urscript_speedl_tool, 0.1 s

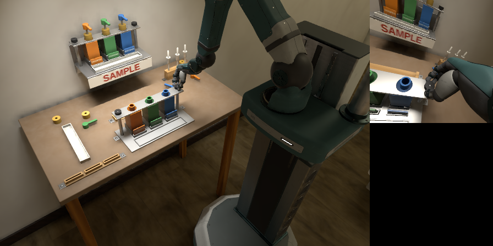R -24 738 1054, -32 94 -9, -29 0 96, 19, tips 9 28 123, 23 61 126, 4 64 124. Base. Camera 1720, 1 67 74, 100 -2 0

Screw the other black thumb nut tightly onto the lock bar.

speedl(in_tool([0.001, -0.004, 0.002, 0.00, 0.00, 0.00]), a=5)
rq_move(187)
set_thumb([-0.004, -0.026, 0.001])
set_index([0.005, 0.027, 0.003])
set_middle([-0.001, 0.032, 0.009])
set_base([-0.002, 0.000, -0.01])
